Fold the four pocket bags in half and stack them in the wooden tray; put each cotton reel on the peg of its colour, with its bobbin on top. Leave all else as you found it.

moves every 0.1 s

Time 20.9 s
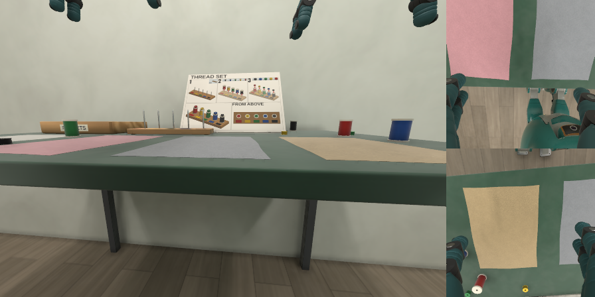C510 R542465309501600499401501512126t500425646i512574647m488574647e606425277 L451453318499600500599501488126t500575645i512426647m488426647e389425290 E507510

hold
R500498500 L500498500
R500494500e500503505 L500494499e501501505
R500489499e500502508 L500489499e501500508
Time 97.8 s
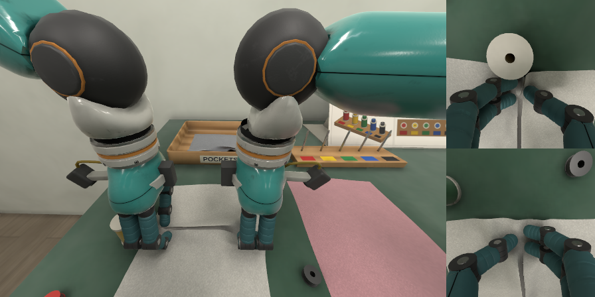C532 R514561290500600499499499400007t500487645i512512646m488512646e587501278 L475561290500600500501500600008t500513644i512488646m488487646e411465290 E503532

R500493501 L500493501
R500493500501500500500t500499500i500501500m500501500 L500492501501500500500t500502501i500499501
R500494500503500500500t500495501i500505501m500505501 L500494503503500500500t500505501i500495501m500496501
R499496500504500500500t500493500i500507500m500507500 L499496505504500500500t500508501i500493501m500493501
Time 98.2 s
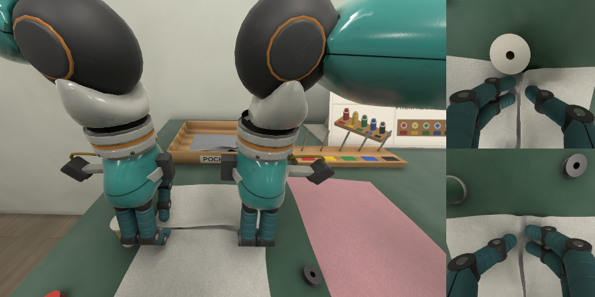C532 R514558290500600501499501400011t500486645i512514646m488514646e587500279 L475558290500600502501498600012t500515645i512486647m488486646e411463289 E503532

R499498501505500500500t500486500i500513500m500513500 L499498506505500500500t500513500i500487500m500487500
R499499501505500500500t500494500i500506500m500506500 L499499505505500500500t500506500i500494500m500494500
R499499501505500500500t500490500i500510500m500510500 L500499504505500500500t500509500i500490500m500491500
R499500500504500500500 L500500503504500500500i500494500m500494500
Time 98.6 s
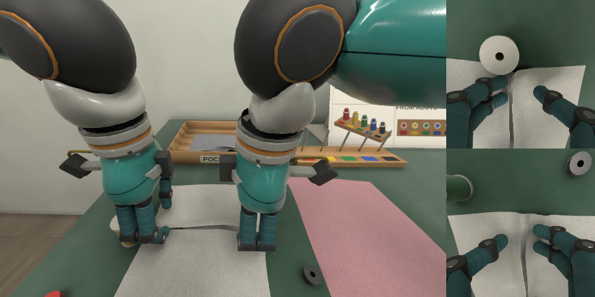C532 R513558291500600509499509400031t500475645i512523646m488523647e587499279 L475557293500600509501491600032t500525646i512476647m488476647e410462289 E503532

R499501500 L500501502
R500502500 L500503500
R500503500 L500503500
R500504500 L500504500
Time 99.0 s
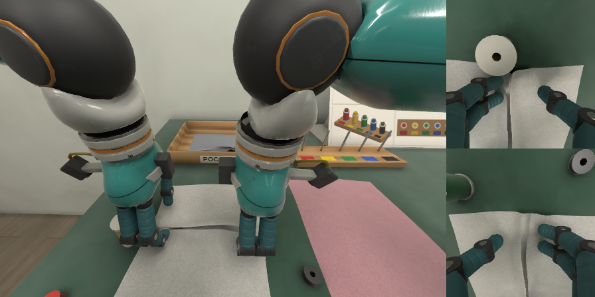C532 R513558291500599511499511401041t500470645i512529646m488529647e587500279 L475558293500599511501489599041t500530646i512471647m488471647e410463289 E503532

R500505500 L500505500
R500505500 L500505500e502501501
R500505499 L500505499e502500501
R500504497 L500503497
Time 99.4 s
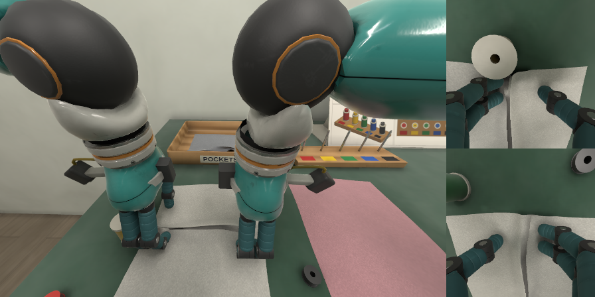C532 R513560291500599511499511401042t500470645i512529646m488529647e587501278 L475560293500599511501489599041t500530646i512471647m488471647e411463290 E503532

R500502495 L500502494
R500501494 L499501492i500499500
R500501494i500501501 L499501492
R500501494i500502501 L499501492i500497500
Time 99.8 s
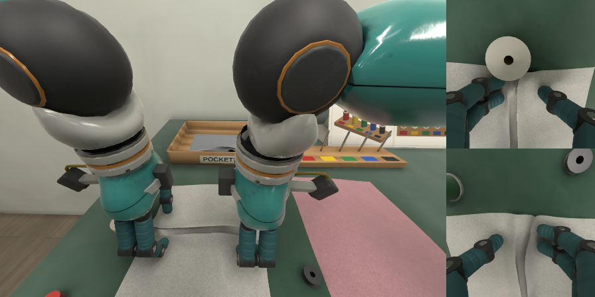C532 R513561288500599510499510401040t500470645i512527646m488528646e587501278 L475560291500599511501489599040t500530646i512473646m488472646e411464290 E503532

R500501493m500502501 L500501491i500496501
R500501493i500504501 L500501491m500497501
R500501493m500503501 L500501491i500496501
R500501493 L499501491
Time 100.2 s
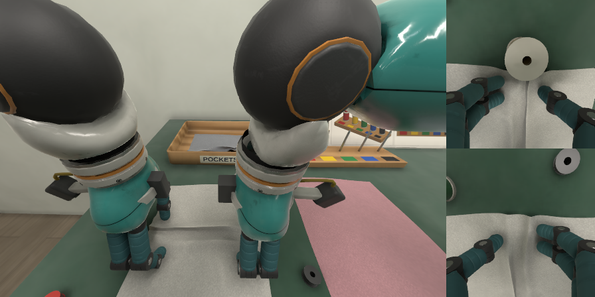C532 R513561286500599511499511401040t500470645i512527646m488528646e587502277 L475560287500599511501489599040t500530646i512472646m488472646e411465290 E503532

R500501493i500504501 L499501491i500496501
R500501493i500505501 L499501491i500495501m500497501
R500501493m500504501 L500501491
R500501493 L500501492m500496501
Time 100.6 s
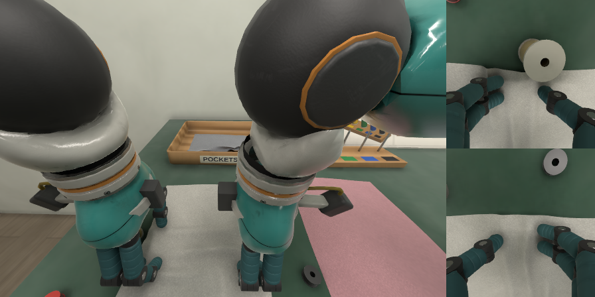C532 R513561283500599511499511401041t500470645i512528646m488528647e587503277 L475560284500599511501489599041t500530646i512471646m488472647e411466290 E503532

R500501495 L500501493m500496500
R500501496i500504501
L500501498
hold
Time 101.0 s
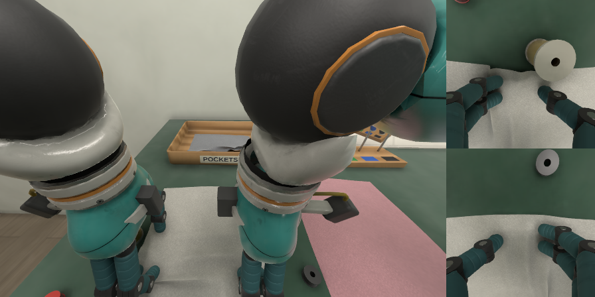C532 R513560282500599511499511401042t500470645i512529647m488529647e587503277 L475560282500599511501489599043t500530646i512471646m488469647e411466290 E503532

Rm500503500
hold
R500502500 Lm500499501
R500502501 L500501501m500500501
R500501503 L500501503
R500501505i500503501m500501500 L500501505e501497501
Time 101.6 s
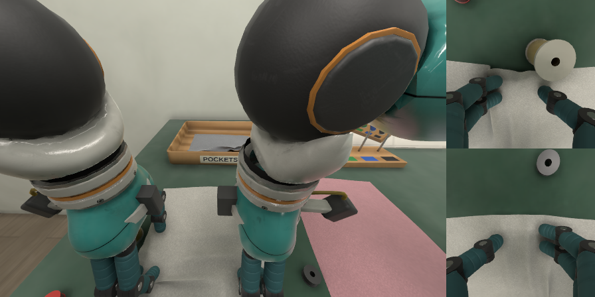C532 R513561282500599510499510401043t500470645i512530647m488531647e587503277 L475560282500599510501490599043t500530646i512470647m488469647e411466290 E503532

R500502507 L500502507m500501500
R500502507i500500501m500498500 L500502508i500499501
R500502508i500498501 L500502508i500502500m500503499
R500502509i500496500m500498500 L500502509i500504500
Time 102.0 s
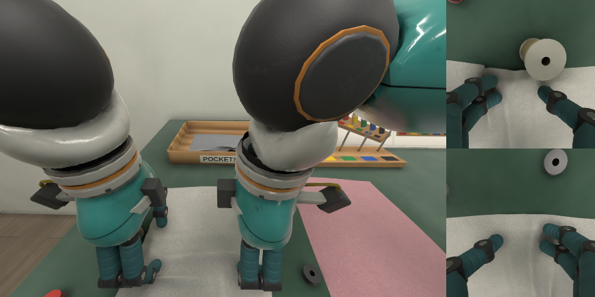C532 R513559280500600510498510400046t500470645i512535647m488530647e587501273 L475559281500600510502490600046t500530646i512465647m488470647e411464287 E503532

R501502509i500494500 L500502509i500506500
R501502508i500492500 L500502509i500507500
R500502508i500492500 L500502508i500508500
R500502508i500493499 L500502508i500508500
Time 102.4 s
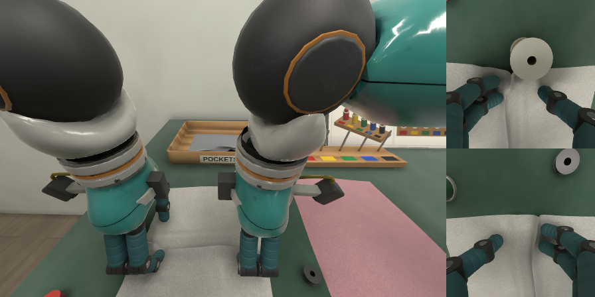C532 R513560287500600510499510400043t500470645i512532647m488530647e587501278 L475560287500600510501490600043t500530646i512468647m488471646e411464290 E503532

R500502508i500494499 L500502508
R500502508i500495499 L500501508i500505500
R500501508 L500501508
R501501507m500499500 L500501506i500503499
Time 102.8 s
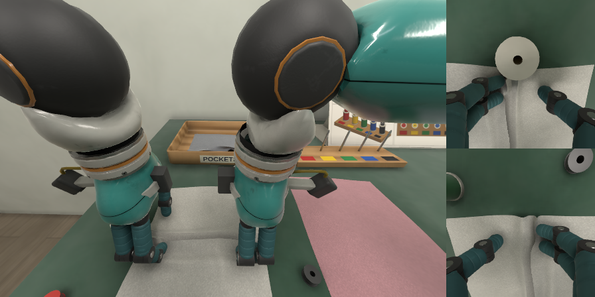C532 R513560289500600510499510400041t500470645i512526646m488530647e587501278 L475560290500599510501490599041t500530646i512473647m488471646e411464290 E503532

Ri500501500 L500501504
Ri500503500m500498500 Li500501499
Li500499500
Rm500497500 Li500497501
